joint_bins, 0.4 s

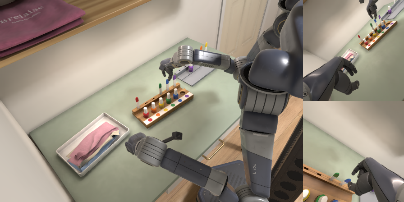R joints 6 30 -40 88 -17 -89 57, 552 -108 133, 7 -5 -100, 90 -44 9, 11, tips 15 28 124, 15 66 125, 6 44 74, -10 40 66, -21 40 59. L joints 106 40 -82 108 69 -76 -39, 394 349 158, 8 -4 -100, -86 50 -9, 21, tips 15 -28 124, 23 -65 125, 6 -65 125, -10 -40 66, -21 -39 59. Torso joints 615. Base. Camera 64 702 895, 43 -57 -70, -84 -53 -8

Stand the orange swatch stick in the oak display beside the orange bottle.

127 130 129 130 129 124 126 31 128 128 128 128 128 128 128 128 128 128 128 128 128 128 128 128 128 128 128 128 128 128 57 128 128 128 128 128 128 128 128 128 128 128 128 128 128 128 128 128 128 128
